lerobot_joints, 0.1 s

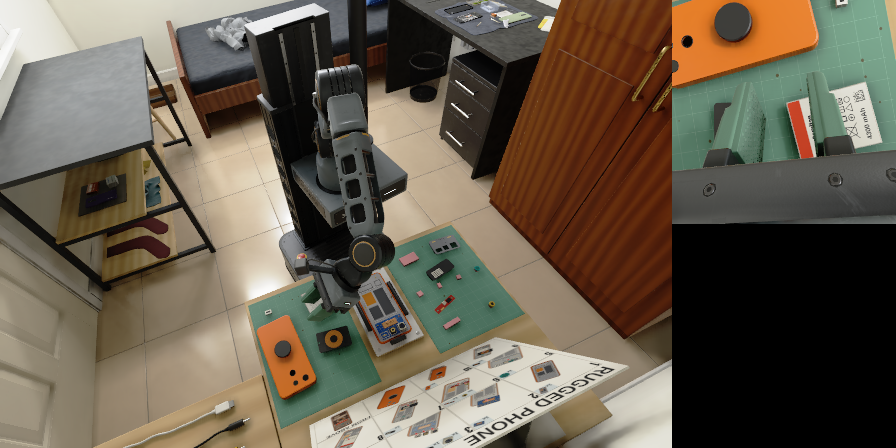R joints 21 31 95 124 -59 112, 486 -311 66, -13 -72 -69, -98 18 0, 34. Torso joints 369. Base. Camera 825 -391 749, -58 27 -77, 51 86 -8
{"j1.pos": 21.4, "j2.pos": 30.6, "j3.pos": 95.2, "j4.pos": 123.7, "j5.pos": -59.3, "j6.pos": 112.0, "grip.pos": 36, "t1.pos": 369.0, "forward.pos": 0.0, "left.pos": 0.0, "turn_left.pos": 0.0}

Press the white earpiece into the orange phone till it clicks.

{"j1.pos": 27.2, "j2.pos": 28.7, "j3.pos": 98.1, "j4.pos": 122.0, "j5.pos": -55.3, "j6.pos": 109.6, "grip.pos": 36, "t1.pos": 368.9, "forward.pos": 0.2, "left.pos": 0.0, "turn_left.pos": 0.0}
